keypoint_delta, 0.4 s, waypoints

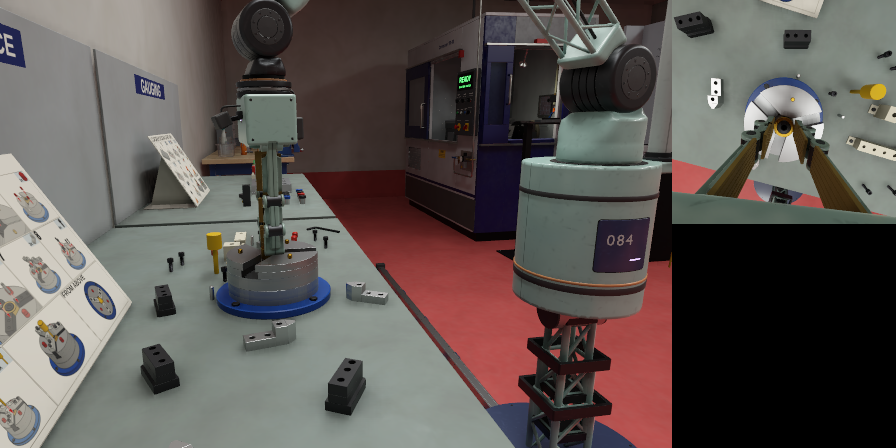R -116 198 774, 0 100 0, -31 0 95, 39. Camera 307, 0 22 98, 100 1 0

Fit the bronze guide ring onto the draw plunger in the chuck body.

R500502500503500489496501511
